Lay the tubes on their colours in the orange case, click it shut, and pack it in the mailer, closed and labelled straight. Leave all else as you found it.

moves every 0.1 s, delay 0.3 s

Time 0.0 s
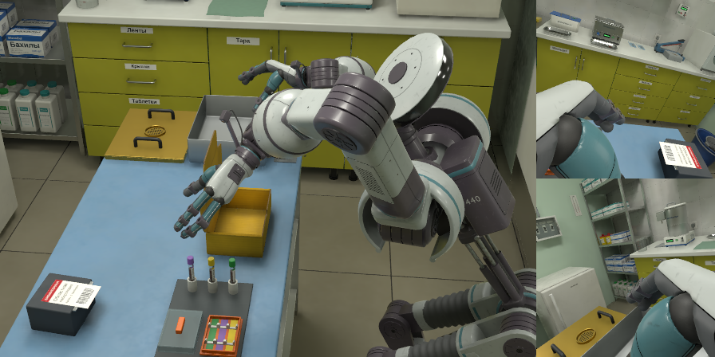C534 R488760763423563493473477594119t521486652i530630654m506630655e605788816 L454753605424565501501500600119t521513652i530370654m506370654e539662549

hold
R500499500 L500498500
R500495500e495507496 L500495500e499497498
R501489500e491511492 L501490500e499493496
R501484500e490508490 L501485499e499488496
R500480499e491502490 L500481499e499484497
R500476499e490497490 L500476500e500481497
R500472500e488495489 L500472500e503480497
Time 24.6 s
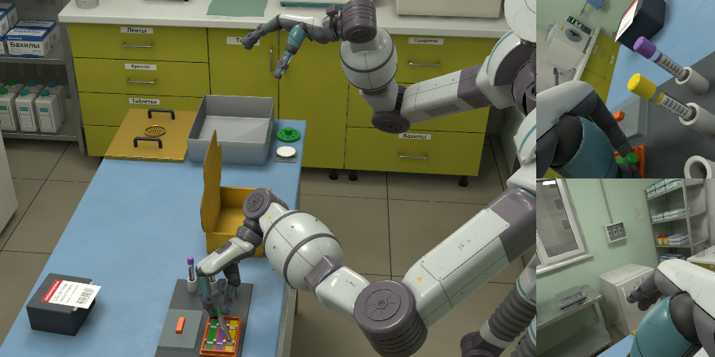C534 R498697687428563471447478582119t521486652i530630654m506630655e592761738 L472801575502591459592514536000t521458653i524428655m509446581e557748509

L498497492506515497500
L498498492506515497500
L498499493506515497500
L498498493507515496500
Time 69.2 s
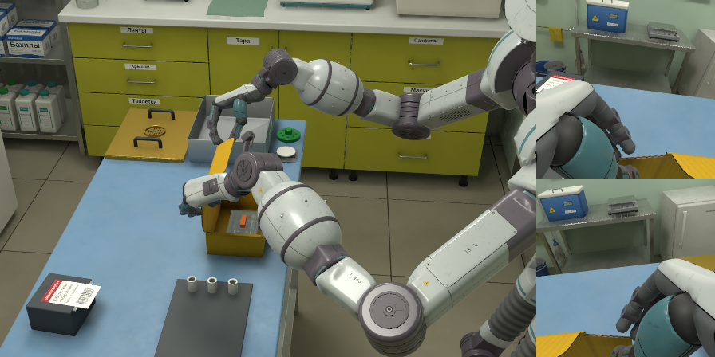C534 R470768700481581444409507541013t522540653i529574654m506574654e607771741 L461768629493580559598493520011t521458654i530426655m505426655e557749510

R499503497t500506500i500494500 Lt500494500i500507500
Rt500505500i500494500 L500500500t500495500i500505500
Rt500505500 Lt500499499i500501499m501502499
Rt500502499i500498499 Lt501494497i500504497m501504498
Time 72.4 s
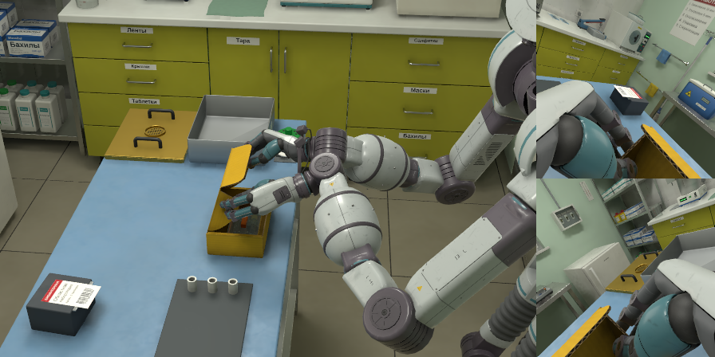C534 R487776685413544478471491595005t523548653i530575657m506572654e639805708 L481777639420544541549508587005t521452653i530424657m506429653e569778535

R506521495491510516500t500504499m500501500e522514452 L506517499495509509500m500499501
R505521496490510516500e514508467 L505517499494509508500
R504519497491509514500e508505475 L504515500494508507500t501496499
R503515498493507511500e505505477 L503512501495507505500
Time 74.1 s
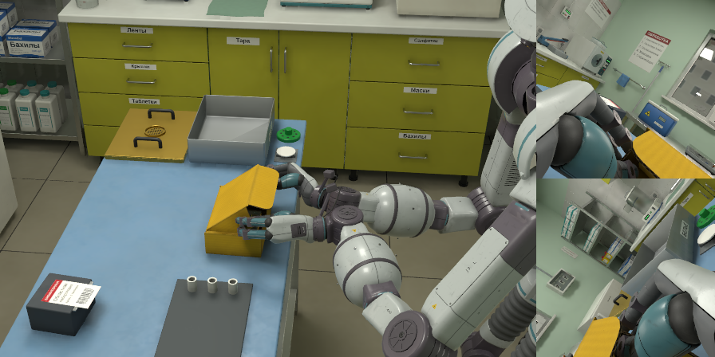C534 R494788686400504495495501600000t521549652i529568656m506571653e656814684 L487788637418528551558529576010t521456654i530424657m506427654e576779522

R499501500 L513501497i500494499m500494501
R499501501 L526501495i500499499m500498500e510503490
L532499487i500503500m500501500e513502483
L528497479e513498475
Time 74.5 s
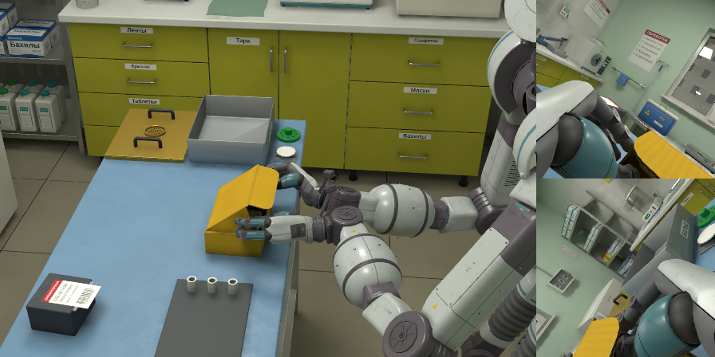C534 R494789686400504495495501600000t522548653i531567655m506570653e656814684 L489788636419528551558529576025t521463654i530417655m506418655e577780521

L518496468499501500500m500501500e513492465
L505492462498503499500e509481457
L489486470494509494500
L477481485489515490500
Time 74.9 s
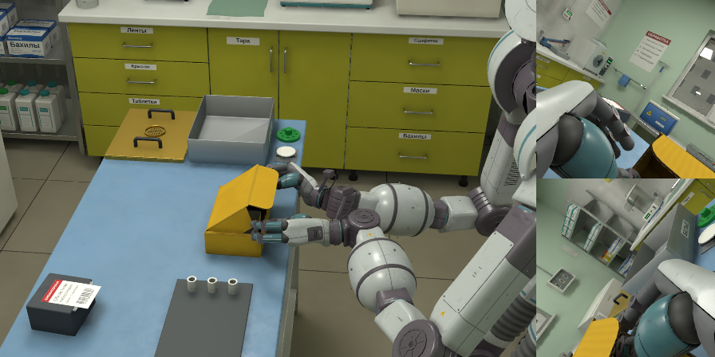C534 R494789686400504494495501600000t522548653i531567655m506570653e656814684 L500788630419529551558529576024t521464654i530419655m506419655e582779511

L471477497487519489500e479448466
L470479501486521488500e476444471
L469479505486521487500e473443478
L468482509485521487500e471445488
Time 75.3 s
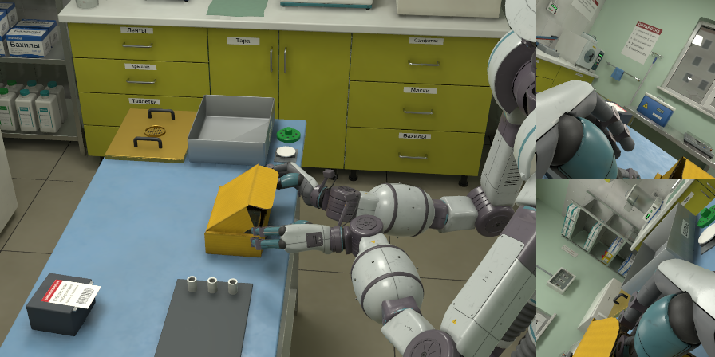C534 R494789686400504495495501600000t522548653i531567655m506570653e656813684 L495782621430541558571531563024t521464654i530420655m506419655e578764495

L467486520485521487500e465447503
L466491532486521487500e459450518
L467498545487520488500e454454534
L467503552487519488500
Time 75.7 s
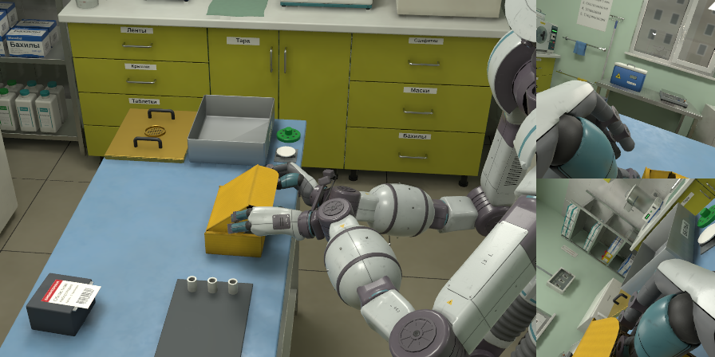C534 R494789686400504495495501600000t522548653i531567655m506570653e656813684 L484775624456563564590527535024t521464654i530420655m506419655e566742491

L468505555487518489500
Rt502511496i498486494 L470506555488517490500e458458562
L479509549490513492500
L489510541493508495500
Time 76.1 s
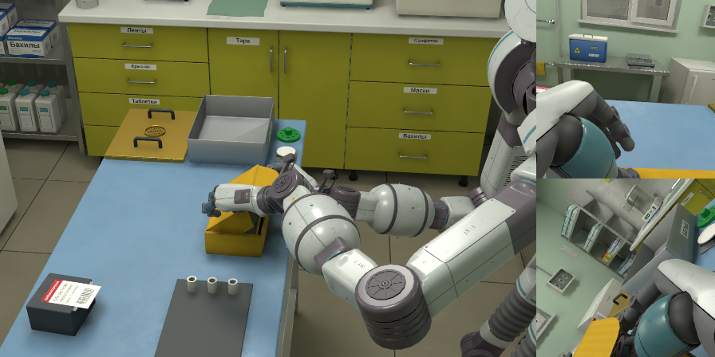C534 R494789686400504495495501600000t522548653i531567655m506570653e656814684 L470776644489581558599512501024t521464654i530420655m506419655e548725508

L500515532
L505514524499501500500e494507522
L506514514
L503511507500500500500
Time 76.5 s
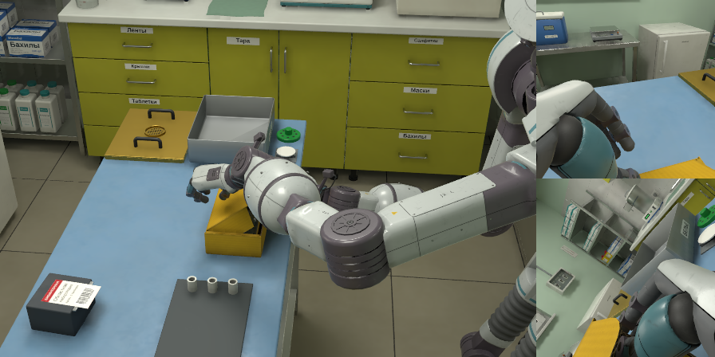C534 R494789687400504495495501600000t522548653i530566655m506570653e656813684 L466781661503587550599503487024t521464654i530420655m506419655e539718527

L502508502t500502500
hold
Lt499506501
Lt499508501
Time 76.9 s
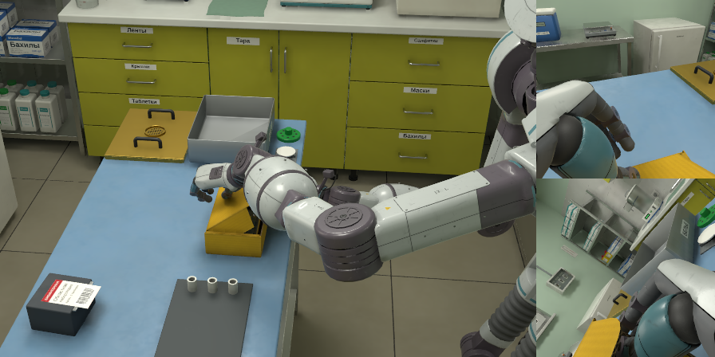C534 R494789687400504495495501600000t522548653i530566655m506570653e656814684 L467784665503587550599503487020t522460653i530420655m506419655e538720530

Lt498509502
Lt498510502
R500499500 Lt498510502
Lt498511502
R499499500 Lt497511502
Lt497512502
Lt497512502
